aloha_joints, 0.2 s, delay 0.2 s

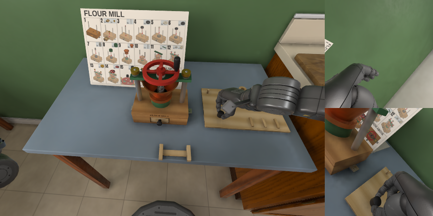R joints 104 58 -108 123 -126 54 -121, 470 -184 845, 1 0 -100, 94 33 1, 5, tips 14 32 124, 16 61 125, 7 43 64, -10 41 57, -21 41 52. L joints -36 50 26 133 -103 -58 -41, 308 441 1122, 0 0 100, -97 -26 0, 96, tips 15 11 123, 21 -104 125, 4 -105 125, -12 -105 122, -28 -103 103. Torso joints 213. Base. Head 4 45. Camera 131 5 1292, 62 4 -79, 6 -100 -1
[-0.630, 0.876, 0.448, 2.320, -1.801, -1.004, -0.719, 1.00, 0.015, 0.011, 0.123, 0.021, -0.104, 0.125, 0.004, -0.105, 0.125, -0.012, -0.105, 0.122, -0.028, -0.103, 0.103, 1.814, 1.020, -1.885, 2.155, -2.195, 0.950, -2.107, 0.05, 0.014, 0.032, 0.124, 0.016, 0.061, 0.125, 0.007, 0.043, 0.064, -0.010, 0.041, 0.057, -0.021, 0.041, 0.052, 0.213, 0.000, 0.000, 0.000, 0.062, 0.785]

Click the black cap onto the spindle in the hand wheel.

[-0.631, 0.876, 0.454, 2.323, -1.797, -1.002, -0.720, 1.00, 0.015, 0.011, 0.124, 0.021, -0.104, 0.124, 0.004, -0.105, 0.125, -0.012, -0.105, 0.122, -0.028, -0.103, 0.104, 1.960, 0.883, -1.801, 2.191, -2.045, 1.148, -1.958, 0.00, 0.020, 0.064, 0.110, 0.021, 0.030, 0.110, 0.007, 0.044, 0.063, -0.010, 0.043, 0.056, -0.021, 0.042, 0.051, 0.212, 0.000, 0.000, 0.000, 0.062, 0.785]
